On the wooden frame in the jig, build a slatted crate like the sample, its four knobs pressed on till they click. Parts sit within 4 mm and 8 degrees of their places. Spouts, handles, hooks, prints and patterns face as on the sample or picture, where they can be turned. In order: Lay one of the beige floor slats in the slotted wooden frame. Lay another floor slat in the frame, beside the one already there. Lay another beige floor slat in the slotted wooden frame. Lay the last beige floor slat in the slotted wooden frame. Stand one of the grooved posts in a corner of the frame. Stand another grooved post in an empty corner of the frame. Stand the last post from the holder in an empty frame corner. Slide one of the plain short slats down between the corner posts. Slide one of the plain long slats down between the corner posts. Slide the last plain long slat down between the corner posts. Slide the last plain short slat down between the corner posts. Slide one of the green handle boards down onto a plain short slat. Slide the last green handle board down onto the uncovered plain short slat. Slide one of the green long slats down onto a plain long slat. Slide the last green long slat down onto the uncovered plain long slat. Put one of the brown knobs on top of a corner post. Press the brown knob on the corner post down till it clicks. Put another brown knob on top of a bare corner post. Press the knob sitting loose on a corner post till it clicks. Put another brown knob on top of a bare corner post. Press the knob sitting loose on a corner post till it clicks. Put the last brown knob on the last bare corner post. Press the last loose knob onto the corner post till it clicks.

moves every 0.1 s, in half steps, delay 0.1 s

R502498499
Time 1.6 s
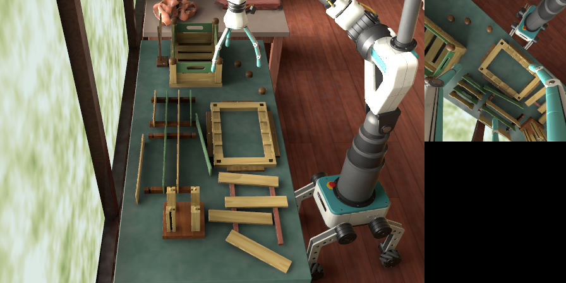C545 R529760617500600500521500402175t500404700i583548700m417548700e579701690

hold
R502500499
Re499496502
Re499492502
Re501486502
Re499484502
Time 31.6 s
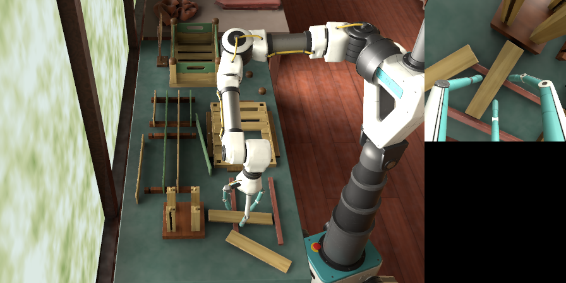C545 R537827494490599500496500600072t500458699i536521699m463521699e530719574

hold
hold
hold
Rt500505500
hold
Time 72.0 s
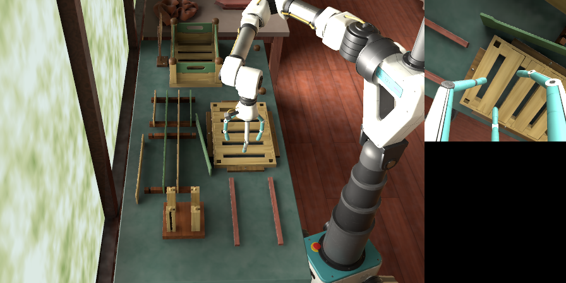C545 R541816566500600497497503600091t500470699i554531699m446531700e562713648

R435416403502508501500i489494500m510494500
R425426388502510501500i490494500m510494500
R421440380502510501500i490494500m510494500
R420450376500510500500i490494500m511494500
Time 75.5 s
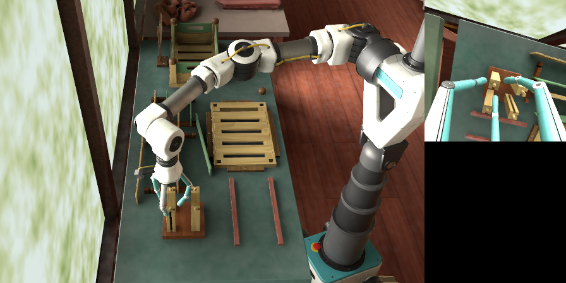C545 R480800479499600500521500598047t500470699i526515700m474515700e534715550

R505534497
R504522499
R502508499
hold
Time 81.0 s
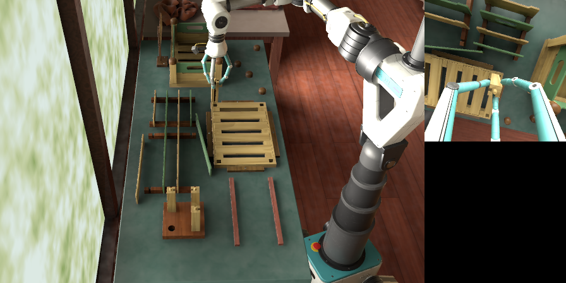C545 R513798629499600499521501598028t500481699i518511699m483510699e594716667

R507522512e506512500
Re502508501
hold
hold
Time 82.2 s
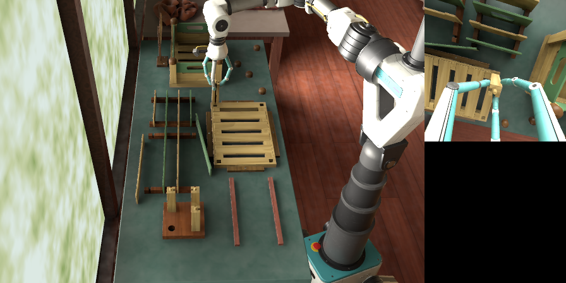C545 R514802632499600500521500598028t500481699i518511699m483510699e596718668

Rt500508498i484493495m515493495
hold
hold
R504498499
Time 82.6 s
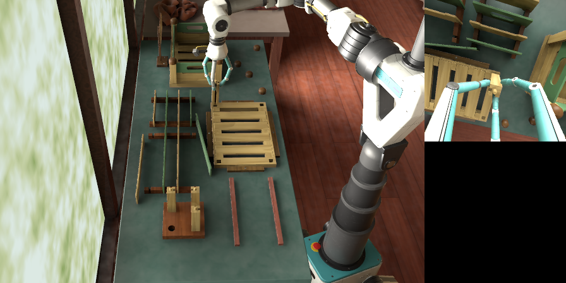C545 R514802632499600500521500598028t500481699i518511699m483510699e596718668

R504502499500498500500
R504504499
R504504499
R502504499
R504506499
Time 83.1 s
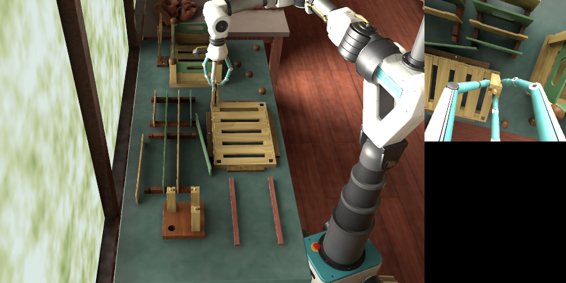C545 R514803632499600500520500598028t500481699i518511699m483510699e596718668

R504508499
R504508499
hold
hold
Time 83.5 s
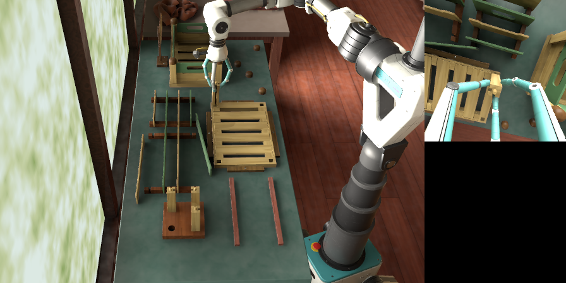C545 R514804632499600500520500598027t500481699i518511699m483510699e596718668

hold
R502496499
R503490497
R503486497
R503484497
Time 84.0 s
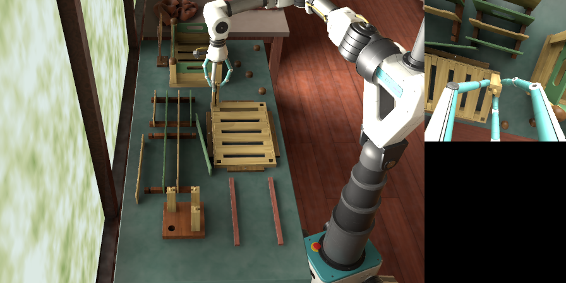C545 R514804632499600500520500598028t500481699i518511699m483510699e596718668

Ri485491495m516494495
hold
hold
hold
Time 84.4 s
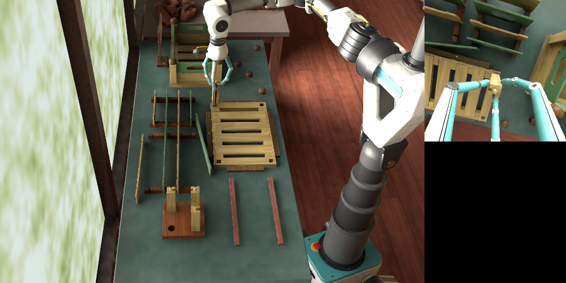C545 R514802632499600500520500598028t500481699i519510699m483511699e596718668

R502498499
R502502501500498500500
R502504501i484493494m515493495
R502506501
R502506499
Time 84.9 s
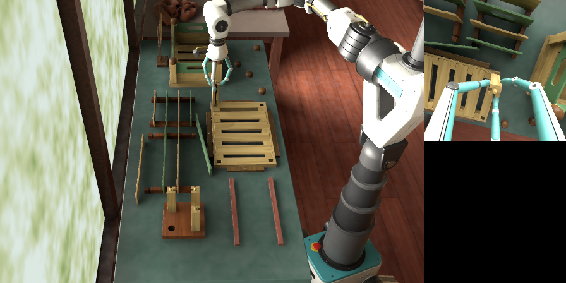C545 R514803632499600500519500598028t500481699i518511699m483511699e596718668

R504506499
R504506499
R504506499
hold
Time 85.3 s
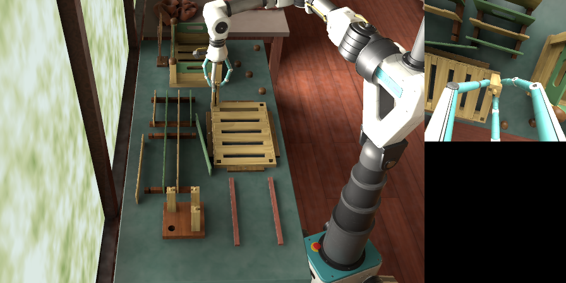C545 R514804632499600500519500598027t500481699i518511699m483510699e596718667

R502506501
hold
hold
hold
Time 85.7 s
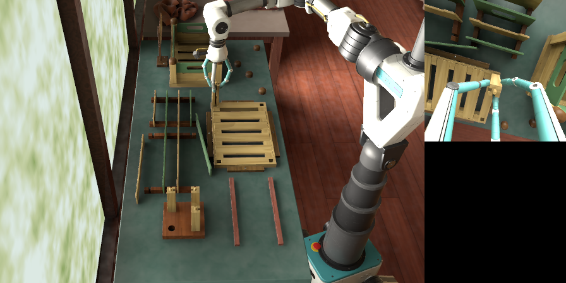C545 R514804632499600500519500598027t500481699i518511699m483510699e595717667

R504496499
R503490497
R503486497
R501484496
hold
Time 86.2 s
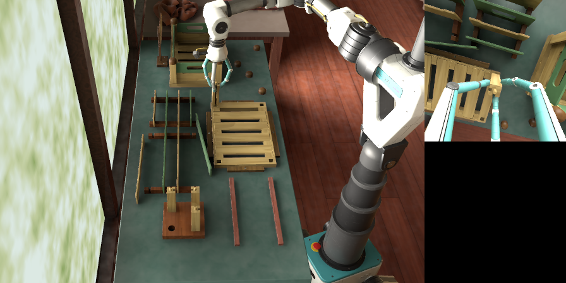C545 R514804632500600500519500598028t500481699i518511699m483510699e596717667

hold
hold
hold
R506498500
R508498500500498500500
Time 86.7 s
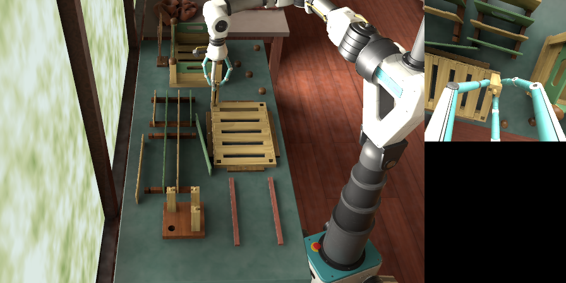C545 R514803632499600500519500598027t500481699i518511699m483510699e596717667

R510500501
hold
R506498500
hold
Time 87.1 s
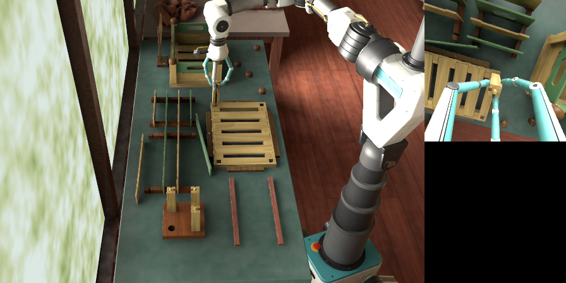C545 R515803632499600500519500598027t500481699i518511699m483510699e597718668

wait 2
R502498499
hold
R502502499
R502504499t501508498m514494496
R502506499
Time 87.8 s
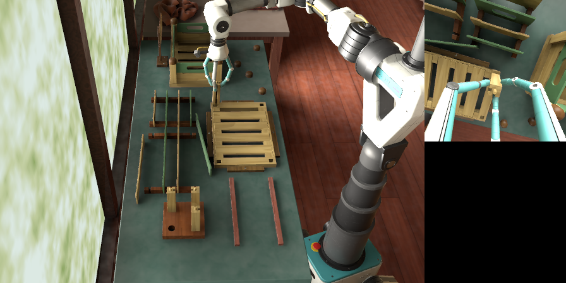C545 R515803632500600500519500598027t500481699i518511699m483510699e597718668

R502506499
R502510499
R504512501
hold
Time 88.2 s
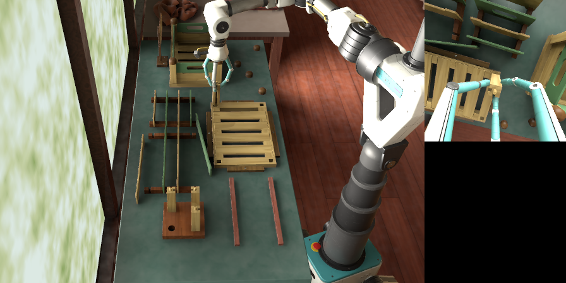C545 R515804632499600500519500598027t500481699i518511699m483510699e596717668

Rt501509498i484489495m512494496
Rt501510497i490487496m502498499
Rt501509498i491486496m501499500
hold
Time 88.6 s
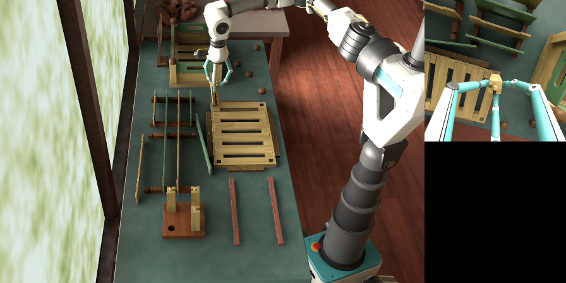C545 R515805632499600500519500598019t500481699i513512698m490507697e596718668

Rt501509497i493486496
R502502499t501518494i484480492m511493496
R501508498t501528488i473473484m523486488
R501512498t501530488i471472483m524486488
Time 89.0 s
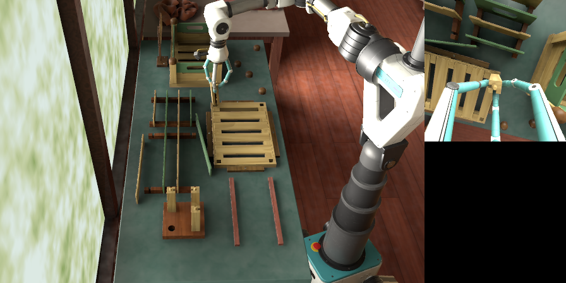C545 R515805632499600500519500598018t500481698i513511698m492506697e596718668

R502518499t501527490i470472483m521487489
R506524502t501527490i470471482m520487490
R507532504t501527490m519487491
R508538507i468479484m526484486
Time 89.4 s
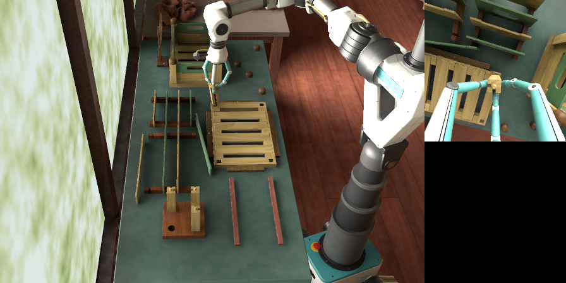C545 R514806631498600499518501598016t500482698i513509697m493505695e595717667

R508544509
R507542511
R507538511t500529489i474478486m524489489
hold
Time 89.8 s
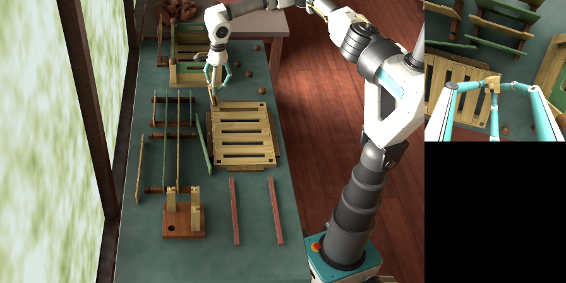C545 R514810632499600499519502598013t500480698i506513695m494501693e595717667

R506528508
hold
hold
hold
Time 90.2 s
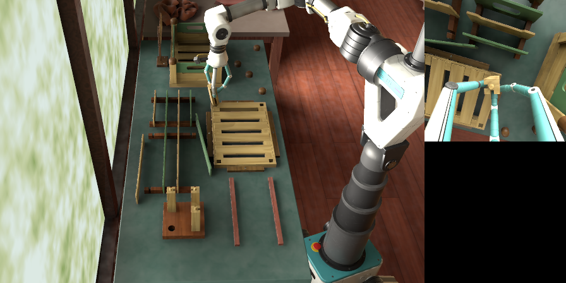C545 R515811632499600499519501598008t500481698i499511693m500502691e595717667

Ri483479490m516487493
Rt500527490i483480489m506491498
R504490495t500516495i489486494m503498502
R503480490499500502500t500517495m504498501
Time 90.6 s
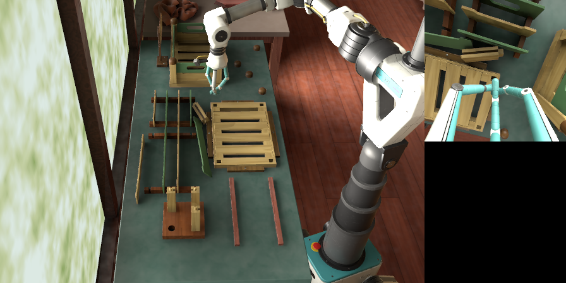C545 R515814633500600500519501598009t500499692i488502689m518490683e595717667

R502478492t500489507i517501510m479511516
Rt500490507i517501511m477512517
Rt500494505
Rt500503501i505497502
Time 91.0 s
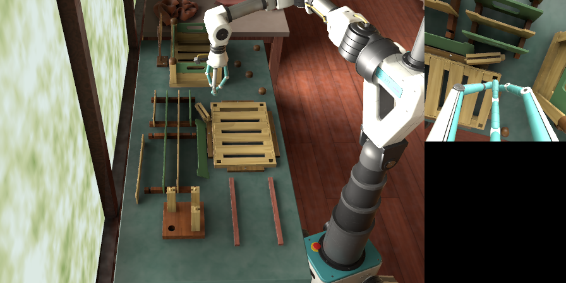C545 R515811632499600499519501598005t500491700i500506700m510495694e595717667

Rt500503500i505497500m485508505
R502496488t500497499i509499499m480511505
R497492474500502500500t500491499i513501499m476513505
R489488445500506500500t500486499i514503499m475513504
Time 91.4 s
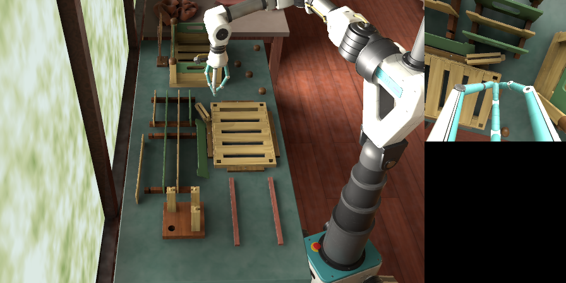C545 R515811632499600499519501598002t500489700i508508700m500501697e595717667

R479484417500510500500t500484500i515508500m482510501
R471480387500514500500t500487500i512507500m487507500
R467476365500516500500
R466474354500516500500
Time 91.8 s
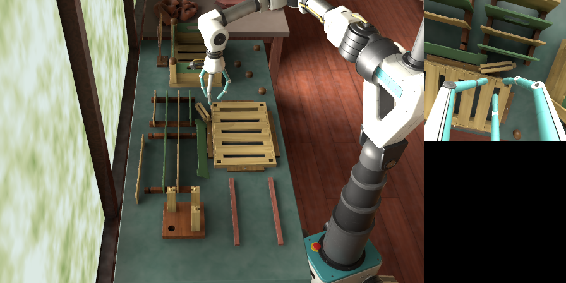C545 R510808615499600499526501597046t500471699i525515699m475514699e583715662

R466472348500518500500
R464472347500518500500e394476429
R464472347500518500500e394474420
R464472349500516500500e402472410
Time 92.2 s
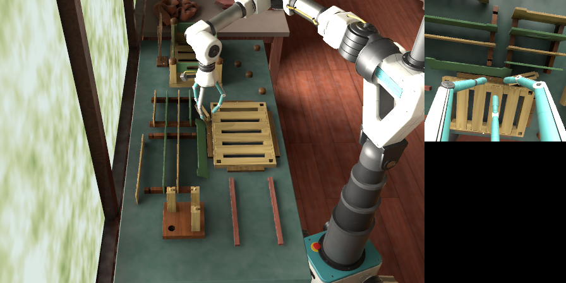C545 R504805593499600500534500594047t500470699i526515699m474515699e570712654

R464472349500518500500
R464472349499518502500
R464472347499518502500
R464474347499516502500
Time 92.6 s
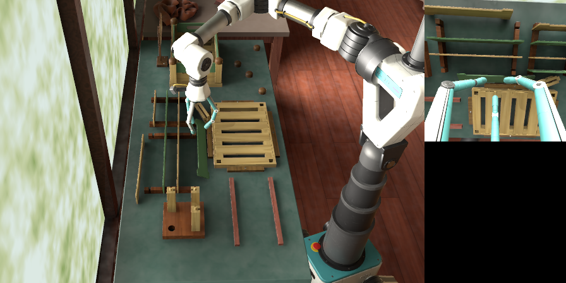C545 R496800565499600500545500589047t500470699i526515699m474515699e549707634

R464474347500516500500
R464476349500518500500e435486374
R464474349499518502500
R464476349499518502500
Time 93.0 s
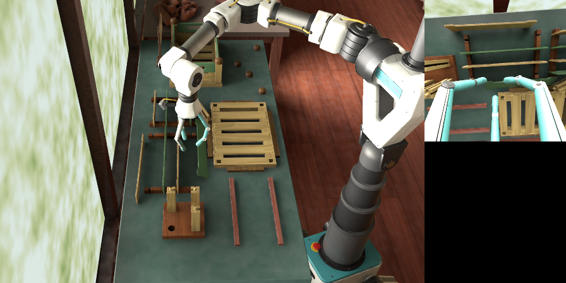C545 R490796539500600501554500584047t500470699i526515699m474515699e537704612

R464478347499518502500
R465482352499518502500
R466488356499516502500
R471492374499514502500
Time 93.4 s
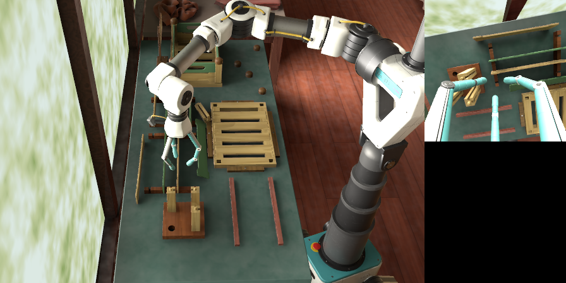C545 R483794514500600501562499578047t500470699i526515699m474515699e531705588

R476498393498512501500
R484506422499510502500
R489510447
R496508472
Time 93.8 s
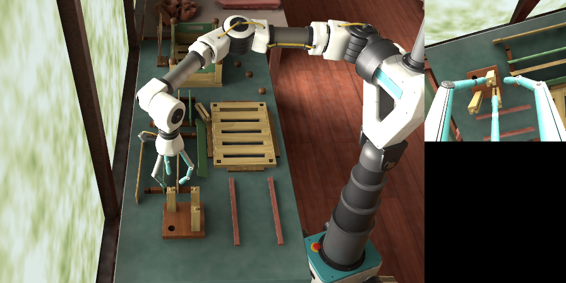C545 R479794499500600501567500574047t500470699i526515699m474515699e530707571

R500506487
hold
hold
hold
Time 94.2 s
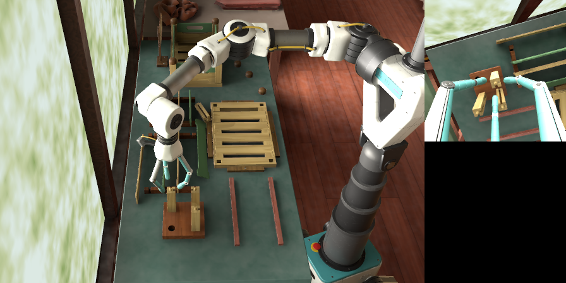C545 R479795498499600501567500574047t500470699i526515699m474515699e530708570

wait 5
R504504501498500499500
R504512499
R504528499
R502538499
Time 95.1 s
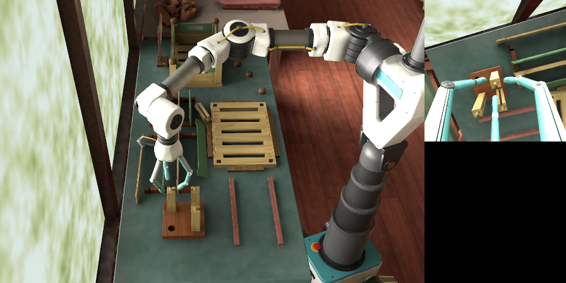C545 R479797498499600500567501574047t500470699i526515699m474515699e530708570

R502546499
R502546499
R504536499500500500500
R504522499
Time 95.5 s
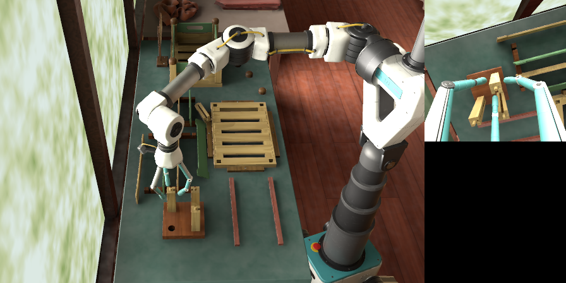C545 R479805497500600500567500574047t500470699i526515699m474515699e530713569

R504510499
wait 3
Rt500503500i498499500m502499500
Rt500505500i496498500m504498500
Rt500505500
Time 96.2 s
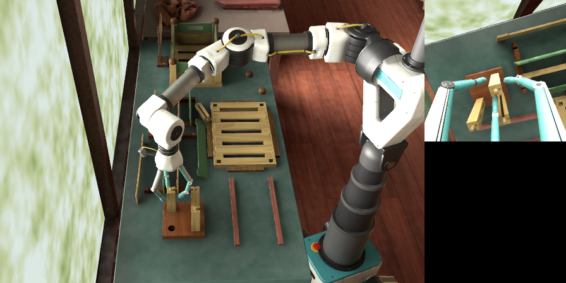C545 R479807498500600500567500574047t500471699i526515699m474515699e530714569

Rt500505500i496498500m504498500
Rt500505500i496498500m504498500
Rt500505500i496498500m504498500
R502498501t500505500i496498500m504498500
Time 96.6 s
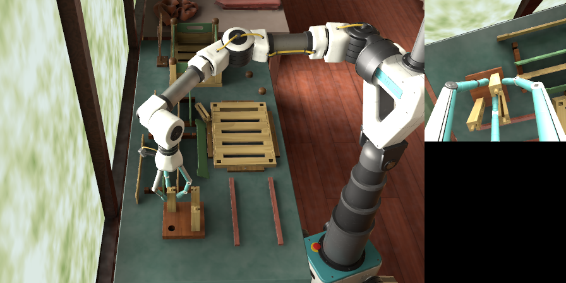C545 R479807497500600500567500574034t500478699i521512699m479512699e530714569

Rt500501500i496497500m504498500
Rt500503499i496497499m504497499
Rt500506498i493495498m507496498
Ri494497498m506496498
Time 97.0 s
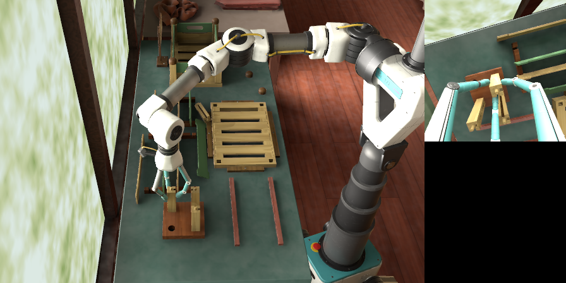C545 R479807498500600500567500574030t500479700i519511700m481511700e530714569

hold
Ri494496498
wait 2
R504486499t500509497i489493496m510493496
R504472501t500511496i487492495m512492495
